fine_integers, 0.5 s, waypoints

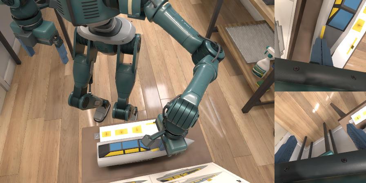R 352 11 282, 0 0 -100, 0 100 0, 110. L 467 420 104, 5 -13 -99, -84 -54 3, 0. Base. Camera 716 417 743, -55 -17 -82, -29 96 -1
35232,1086,28172,12,31416,10,11000,46739,41991,10397,26793,-14558,1637,0,0,0,0

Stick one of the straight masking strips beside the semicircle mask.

35231,1078,28175,12,31415,11,11000,46735,41958,10082,26795,-14560,1633,1500,-4,-2,0
